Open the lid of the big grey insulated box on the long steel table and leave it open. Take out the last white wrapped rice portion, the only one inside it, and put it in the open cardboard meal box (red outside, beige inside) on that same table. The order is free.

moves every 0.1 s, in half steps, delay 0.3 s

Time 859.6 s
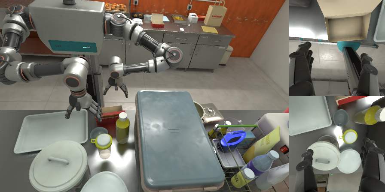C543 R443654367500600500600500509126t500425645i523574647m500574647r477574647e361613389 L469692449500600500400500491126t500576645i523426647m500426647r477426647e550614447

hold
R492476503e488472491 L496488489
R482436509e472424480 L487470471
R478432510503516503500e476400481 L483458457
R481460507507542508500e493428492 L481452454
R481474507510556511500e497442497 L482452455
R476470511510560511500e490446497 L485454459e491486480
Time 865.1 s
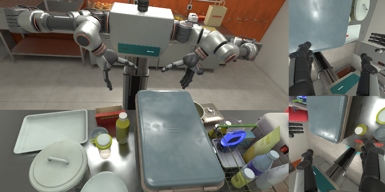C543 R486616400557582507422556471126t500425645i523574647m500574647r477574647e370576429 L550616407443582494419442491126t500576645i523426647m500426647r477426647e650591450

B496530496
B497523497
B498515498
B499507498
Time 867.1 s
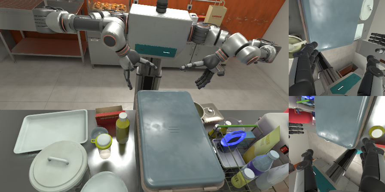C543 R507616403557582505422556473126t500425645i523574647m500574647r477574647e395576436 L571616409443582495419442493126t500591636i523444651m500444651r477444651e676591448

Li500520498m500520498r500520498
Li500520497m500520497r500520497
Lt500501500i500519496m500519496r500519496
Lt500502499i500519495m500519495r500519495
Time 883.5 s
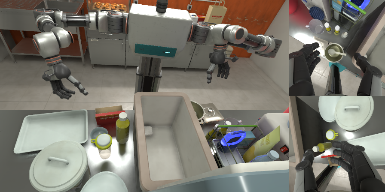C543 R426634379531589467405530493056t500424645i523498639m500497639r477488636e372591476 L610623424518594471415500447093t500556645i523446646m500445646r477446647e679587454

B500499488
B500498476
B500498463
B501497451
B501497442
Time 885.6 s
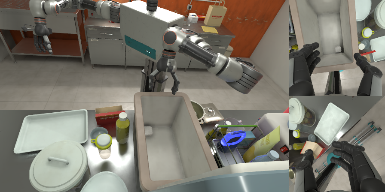C543 R359635470505589455420530552056t500424645i523498639m500497639r477488636e377591579 L532623393497594466400500510093t500556645i523446646m500445646r477446647e606587375

hold
hold
hold
hold
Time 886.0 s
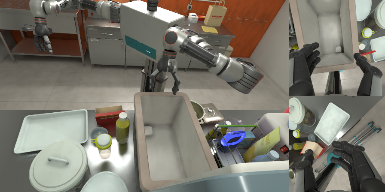C543 R360634469505589455420530552056t500424645i523498639m500497639r477488636e377591579 L533623393497594466400500510093t500556645i523446646m500445646r477446647e606587375

hold
hold
Le501488504
Le509474507
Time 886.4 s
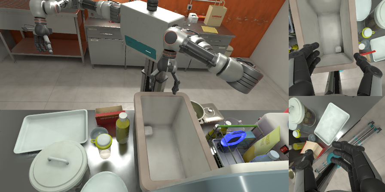C543 R360634470505589455420530552056t500424645i523498639m500497639r477488636e377591579 L533623393497594466400500510093t500556645i523446646m500445646r477446647e606587375

Le512472509
Le512474509
Le510472509
Le510468511
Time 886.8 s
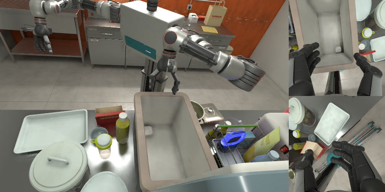C543 R360634470505589455420530552056t500424645i523498639m500497639r477488636e377591579 L533623393497594466400500510093t500556645i523446646m500445646r477446647e607584376

Le512470511
Le508474510
Le506472511
Le506472511
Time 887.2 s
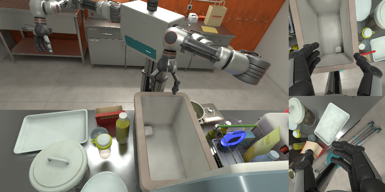C543 R360635470505589455420530552056t500424645i523498639m500497639r477488636e377590579 L533624393497594466400500510093t500556645i523446646m500445646r477446647e609578378

Le507470513
Le506474511
hold
hold
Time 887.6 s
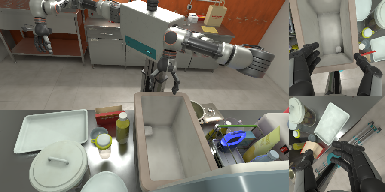C543 R360634470505589455420530552056t500424645i523498639m500497639r477488636e377591579 L533623393497594466400500510093t500556645i523446646m500445646r477446647e611572380

hold
L504526494514496504500
L509554490529490505500
L514564486534488505500
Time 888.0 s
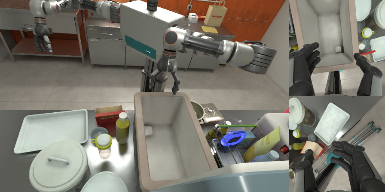C543 R360634470505589455420530552056t500424645i523498639m500497639r477488636e377591579 L533623393497594466400500510093t500556645i523446646m500445646r477446647e612568381

L514564486532490508500
L511568490532490508500
L510572492534490507500
L506574494534488505500
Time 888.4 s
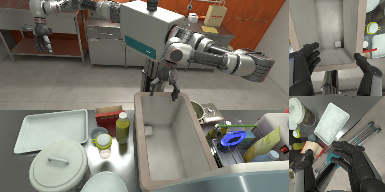C543 R360634470505589455420530552056t500424645i523498639m500497639r477488636e377591579 L535635391495599485400495502093t500556645i523446646m500445646r477446647e618578383

L505578496530488506500
L503586501521492505500
L498592507511496502500
L492596513505500502500
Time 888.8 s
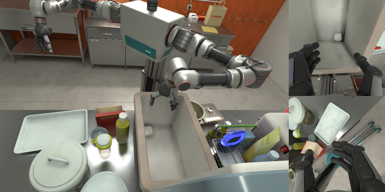C543 R360634470505589455420530552056t500424645i523498639m500497639r477488636e377591579 L537651390491599510401491492093t500556645i523446646m500445646r477446647e625588388

Re498500501 L489600517e472514476
Re498500501 L488600519e465520472
Re498500501 L488600519e460524470
L487600517e451526469
